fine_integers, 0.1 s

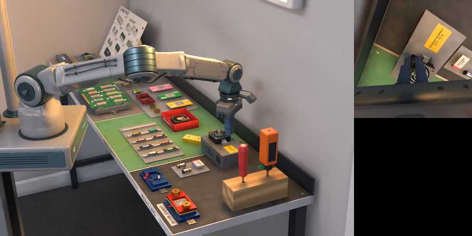R 693 82 94, 0 0 -100, -52 -86 0, 8. Base. Camera 556 -1690 943, -2 91 -41, 100 1 -3
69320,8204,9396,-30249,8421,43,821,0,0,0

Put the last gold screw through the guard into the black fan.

69320,8204,9185,-30249,8414,18,528,-7,0,0
